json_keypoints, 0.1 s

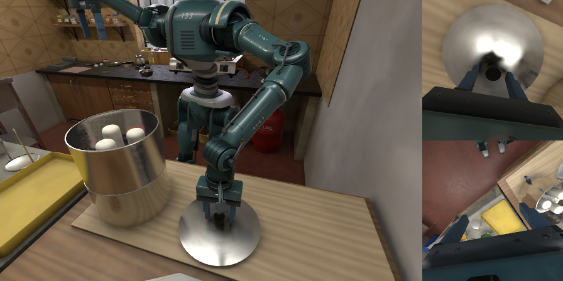R 405 -99 475, 0 0 -100, 0 100 0, 110. L 439 482 56, 0 0 -100, 49 -87 0, 58. Base. Camera 730 724 542, -62 -57 -53, -67 74 -2
{"right": {"points": [405.0, -98.7, 595.0, 405.0, -163.6, 475.0, 405.2, -33.6, 475.1]}, "left": {"points": [438.7, 481.2, 176.3, 458.1, 447.6, 56.3, 420.0, 515.4, 56.3]}, "base": [0.0, 0.0, 0.000]}

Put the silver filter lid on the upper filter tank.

{"right": {"points": [404.8, -98.8, 595.1, 404.7, -163.7, 475.0, 404.9, -33.7, 475.1]}, "left": {"points": [438.4, 481.1, 170.3, 458.1, 447.6, 50.3, 419.9, 515.4, 50.3]}, "base": [-0.1, 0.0, 0.000]}
